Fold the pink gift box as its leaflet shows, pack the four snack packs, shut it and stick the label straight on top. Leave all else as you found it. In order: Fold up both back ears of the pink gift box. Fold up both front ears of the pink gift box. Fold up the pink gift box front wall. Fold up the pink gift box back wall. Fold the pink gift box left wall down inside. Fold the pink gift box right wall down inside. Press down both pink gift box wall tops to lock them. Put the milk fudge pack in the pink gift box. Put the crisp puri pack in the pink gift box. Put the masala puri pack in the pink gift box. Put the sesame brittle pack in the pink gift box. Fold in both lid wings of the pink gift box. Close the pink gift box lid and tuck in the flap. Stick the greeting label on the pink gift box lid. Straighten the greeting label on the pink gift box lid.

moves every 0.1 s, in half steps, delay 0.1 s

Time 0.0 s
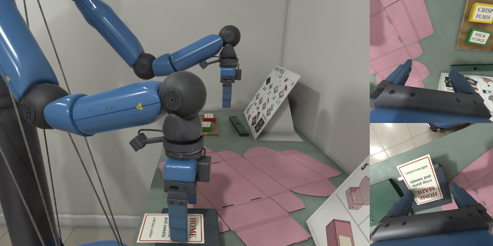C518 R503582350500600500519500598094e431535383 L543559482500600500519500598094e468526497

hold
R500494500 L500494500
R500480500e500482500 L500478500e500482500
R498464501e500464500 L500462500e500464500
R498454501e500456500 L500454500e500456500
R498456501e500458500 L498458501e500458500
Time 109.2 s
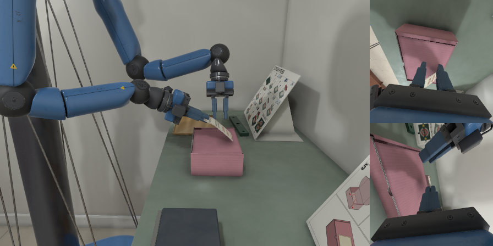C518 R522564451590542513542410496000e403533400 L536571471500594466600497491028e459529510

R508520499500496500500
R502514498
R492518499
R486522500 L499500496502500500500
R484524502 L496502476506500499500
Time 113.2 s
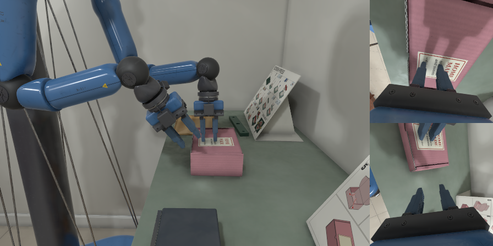C518 R508567409555581518583445494041e400533414 L524583451502598483600497493028e454529501

hold
R502500500
hold
hold
hold
R504502499
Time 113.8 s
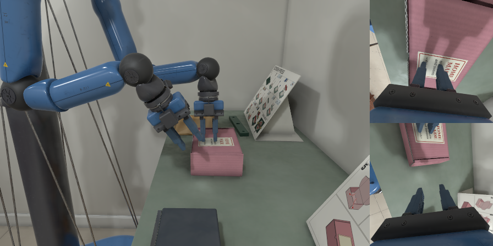C518 R508567407553583517584447494041e401533414 L524583451502598483600497493028e454529501

hold
hold
hold
L501476504
L502448516500500500532
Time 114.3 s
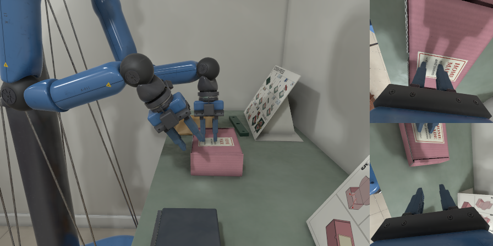C518 R509567407553583517584447494041e401533414 L524583451501599483600497493028e454529501

L509444545495500495500
L512460575492502489500
L513474593492502487500
L514486599490502487500
L516492599490502487500
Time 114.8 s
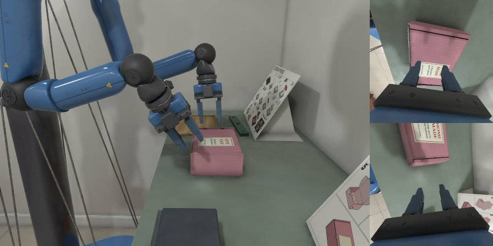C518 R509567407553583517584447494041e401533414 L527571471510597476599488492060e447532510

L515494597492500487500
L515494597492500487500
L515492597492502487500
L515490595492502487500
R500500500 L512492591492500489500
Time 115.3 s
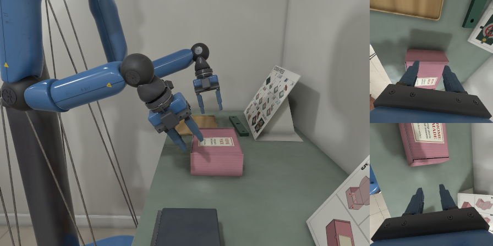C518 R509567406553583517584447494041e401533414 L531570495520593468597476492060e442534517

L510494575494500491500
L508496553497500492500
L504498528
hold
hold
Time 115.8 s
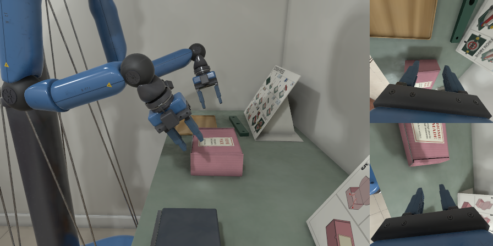C518 R509567407553583517584447494041e401533414 L533568510526589464595469494060e440534520

hold
hold
hold
hold
hold
hold
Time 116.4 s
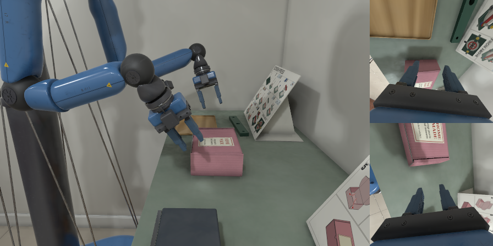C518 R509567407553583517584447494041e401533414 L533568510526590464595470493060e441534520

hold
hold
hold
hold
hold
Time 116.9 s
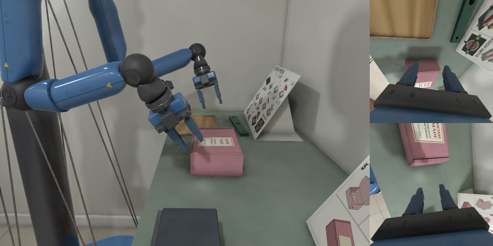C518 R509567406553583517584447494041e401533414 L533568510526590464595470493060e441534520

hold
hold
hold
hold
hold
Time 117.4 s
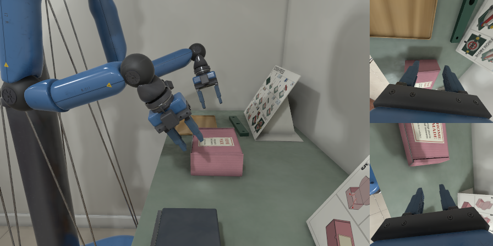C518 R509567407553583517584447494041e401533414 L533568510526590464595470493060e441534520

done
